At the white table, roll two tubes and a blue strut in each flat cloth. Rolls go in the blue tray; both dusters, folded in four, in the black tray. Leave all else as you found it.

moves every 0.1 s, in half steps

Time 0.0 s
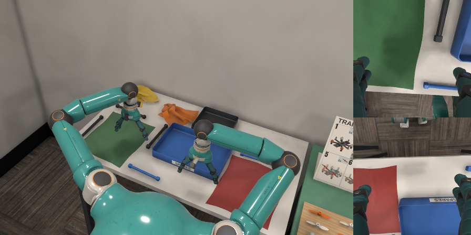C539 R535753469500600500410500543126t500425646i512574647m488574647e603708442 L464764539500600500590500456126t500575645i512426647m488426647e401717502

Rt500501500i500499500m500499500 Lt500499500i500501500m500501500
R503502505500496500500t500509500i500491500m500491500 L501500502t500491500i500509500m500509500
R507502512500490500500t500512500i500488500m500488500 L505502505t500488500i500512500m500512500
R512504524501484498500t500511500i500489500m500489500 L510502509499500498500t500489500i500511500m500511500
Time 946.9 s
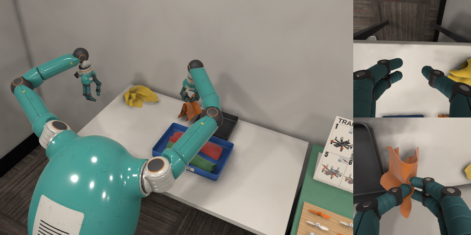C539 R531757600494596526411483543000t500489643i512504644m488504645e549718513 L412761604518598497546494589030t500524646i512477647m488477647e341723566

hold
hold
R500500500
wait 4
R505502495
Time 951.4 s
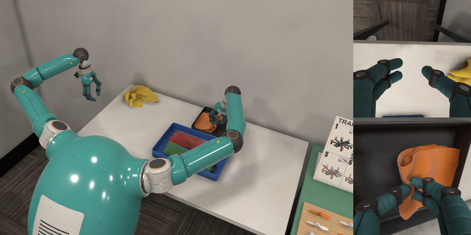C539 R567778581479595525414470542000t500489643i512504645m488504645e568731493 L412761604518598497546494589030t500524646i512477647m488477647e341723566

R507508496
R507508496499500502500
R507508496
R507510496
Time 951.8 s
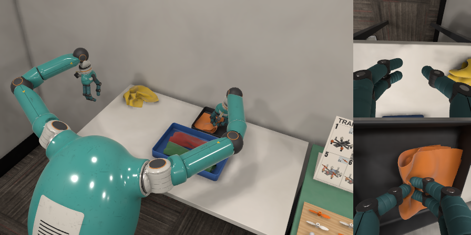C539 R568780580478594525414469542000t500489643i512504645m488504645e568732492 L412761604518598497546494589030t500524646i512477647m488477647e341723566

R509508496
R509508496
R507508496499498502500e500496500
R507508496
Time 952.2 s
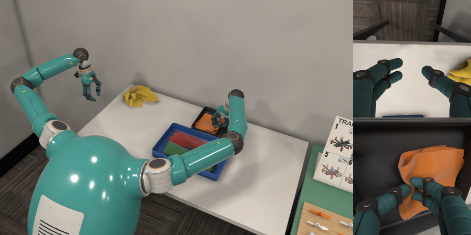C539 R570781579477594524414469541000t500490643i512504645m488504645e568732492 L412761604518598497546494589030t500524646i512477647m488477647e341723566

R509506496
R507510496
R507510496
R507508496
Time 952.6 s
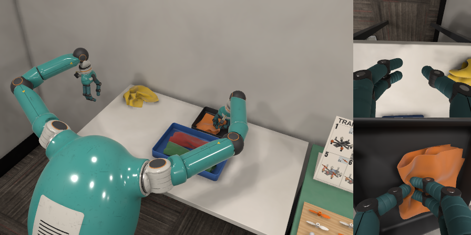C539 R572783578477594524414469541000t500490643i512504645m488504645e569732491 L412761604518598497546494589030t500524646i512477647m488477647e341723566

R505506497
hold
R502502501
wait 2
R498500499
R498500501t500516492i500489495m500487494
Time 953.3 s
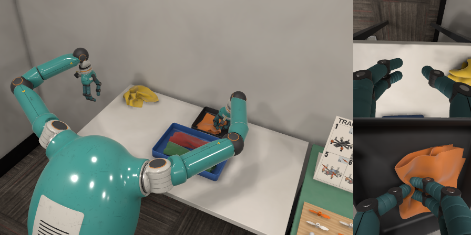C539 R572783578477594524414469541000t500490643i512504645m488504645e569732491 L412761604518598497546494589030t500524646i512477647m488477647e341723566

R497500503t500504498i500501499m500500499
R495500503t500492502i500513502m500513501
R493498502t500489502i500515502m500516501
R495498503t500488503i500515502m500516501
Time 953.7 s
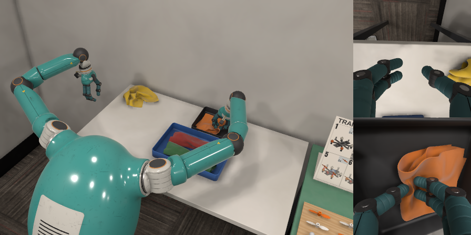C539 R571783578477594524414469541012t500484644i512513646m488513646e568732491 L412761604518598497546494589030t500524646i512477647m488477647e341723566

R495498503t500494501i500507501m500508501
Rt500496501m500502500
R499500502
Rt500497501m500499500
hold
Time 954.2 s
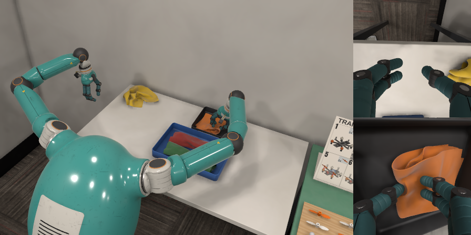C539 R571783579477594524414469541024t500479645i512520647m488520646e568732492 L412761604518598497546494589030t500524646i512477647m488477647e341723566

hold
R505500497499500498500t500496501i500501500m500501500
R510498494497502495500
R512494493498502493500
R512492495498500493500t500496500i500501500m500501500
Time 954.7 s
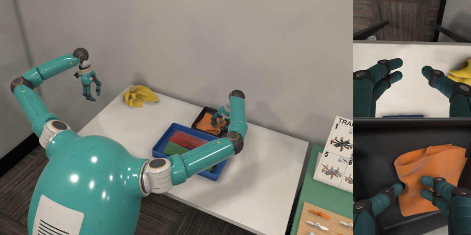C539 R572783578480595523414471542027t500477646i512521647m488521646e568731491 L412761604518598497546494589030t500524646i512477647m488477647e341723566

R509488496498500493500t500500499
R505488497497500495500m500501500
R503486497497500495500t500502500
R503484497
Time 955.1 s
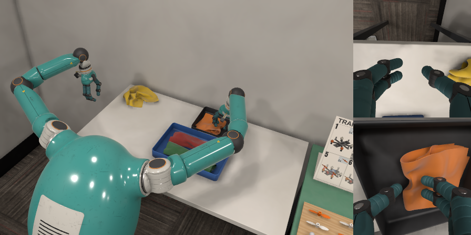C539 R574780577484596521413476543029t500476645i512522647m488522646e568730492 L412761604518598497546494589030t500524646i512477647m488477647e341723566

R502482499501500496500t500501500
R502482499
R501482498499502498500
R501482498499502498500
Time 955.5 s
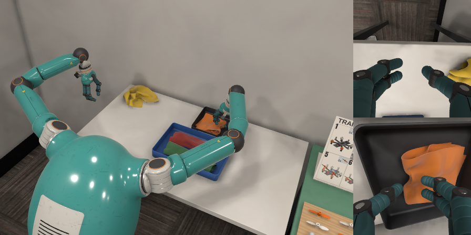C539 R574776577486597522412478543028t500477645i512522647m488522646e568728491 L412761604518598497546494589030t500524646i512477647m488477647e341723566

R499484498
R499484498
hold
hold
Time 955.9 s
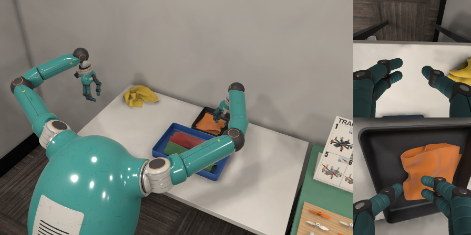C539 R574773576487597522412479544028t500477645i512522647m488522646e568727491 L412761604518598497546494589030t500524646i512477647m488477647e341723566

hold
hold
R491492502502502499500
R482482505504506499500
R474476509506508502500
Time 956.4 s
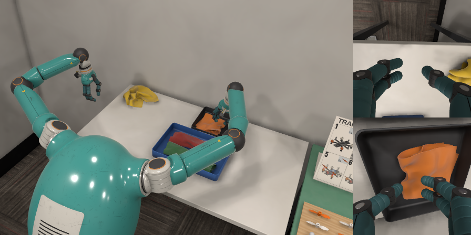C539 R572771577488597523413479545028t500477645i512522647m488522646e569726490 L412761604518598497546494589030t500524646i512477647m488477647e341723566

R470474510507508504500
R468472510508508502500
R466472511508510502500e500482492
R463472512508512502500
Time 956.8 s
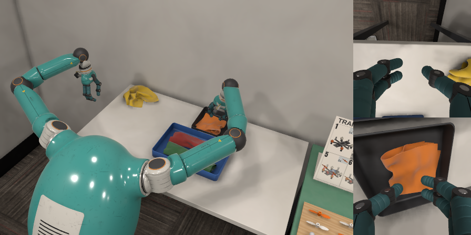C539 R566765579488595529417475549028t500477645i512522647m488522646e569723489 L412761604518598497546494589030t500524646i512477647m488477647e341723566

R461474514510512503500
R458476515510512503500
R458480517509512505500i500499500
R455486520509512505500t500501500m500499500
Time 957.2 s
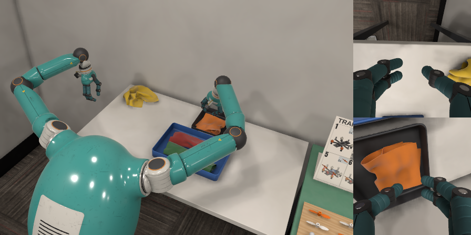C539 R557760582489593536422469555028t500477645i512522647m488522646e569721488 L412761604518598497546494589030t500524646i512477647m488477647e341723566

R453492520509512505500
R450496521510514509500
R450500523511514512500
R449504527511512513500
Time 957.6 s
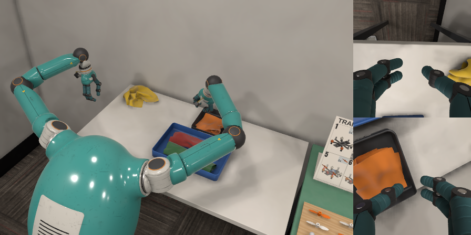C539 R546759587488589544430461560026t500478645i512521647m488521646e568722490 L412761604518598497546494589030t500524646i512477647m488477647e341723566

R448506529510512515500e495506511
R446506530512514516500e495506511
R446506528512514516500e494508513
R446510530510512515500e493512517
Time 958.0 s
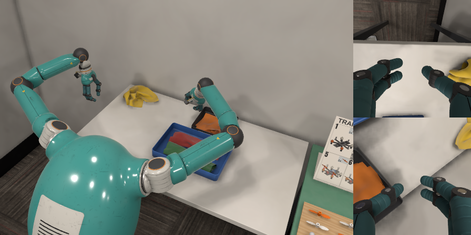C539 R536760593484584551440450562026t500478645i512521647m488521646e567724493 L412762604518598497546494589030t500524646i512477647m488477647e341723566

R445508532510512515500e491508518
R448510531510512515500e491510518
R448510531510512515500
R448512531510514515500
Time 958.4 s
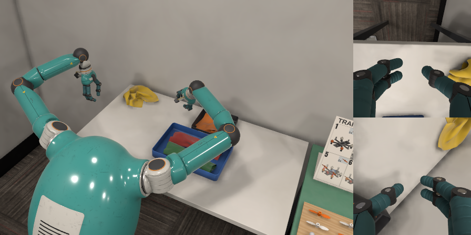C539 R525762600479578559452439563026t500478645i512521647m488521646e564726497 L412762604518598497546494589030t500524646i512477647m488477647e342724566

R450512529510514515500
R455514527509510513500
R455514527509508511500
R457516527506508510500
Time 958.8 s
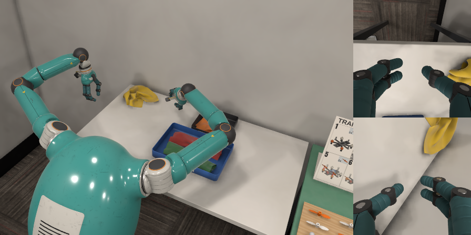C539 R513765607477571567465430562026t500478645i512521647m488521646e561730502 L412761604518598497546494589030t500524646i512477647m488477647e342724566

R461520526504506507500
R463520527505504505500
R466524526505504505500
R468524524502504507500
